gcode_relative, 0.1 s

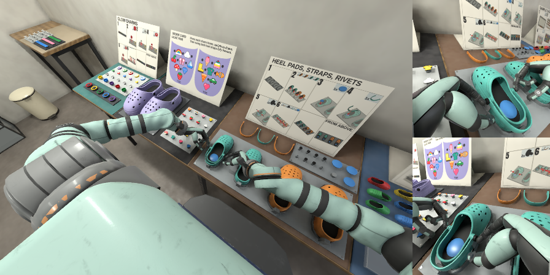R 337 144 43, -30 74 -60, 94 15 -29, 11, tips 13 22 105, 12 56 105, 6 37 62. L 337 252 44, -31 -74 -59, -94 17 29, 11, tips 13 -22 105, 13 -56 105, 6 -37 61. Base. Camera 93 45 594, 43 35 -83, 57 -82 -4

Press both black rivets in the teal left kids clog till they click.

T1 G91 G1 X0.0 Y1.3 Z0.7
T2 G91 G1 X0.0 Y-2.4 Z0.9 A0.0 B0.0 C0.0 S11.6
